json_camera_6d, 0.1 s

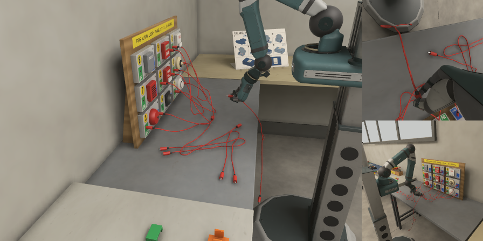R 254 -120 1389, -45 9 89, -19 96 -20, 2, tips 15 35 125, 16 58 126, 7 45 63. Base. Camera 1442, -4 -89 -45
{"arm": {"position": [0.254, -0.120, 1.389], "rotation": [0.869, 0.263, 0.419, -0.194, 0.960, -0.200], "gripper": 0.002, "thumb": [0.015, 0.035, 0.125], "index": [0.016, 0.058, 0.126], "middle": [0.007, 0.045, 0.063]}, "base": [0.000, 0.000, 0.000]}

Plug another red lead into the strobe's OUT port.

{"arm": {"position": [0.261, -0.163, 1.425], "rotation": [0.904, 0.241, 0.353, -0.197, 0.968, -0.154], "gripper": 0.000, "thumb": [0.017, 0.050, 0.120], "index": [0.018, 0.043, 0.121], "middle": [0.007, 0.045, 0.064]}, "base": [0.000, 0.000, 0.000]}
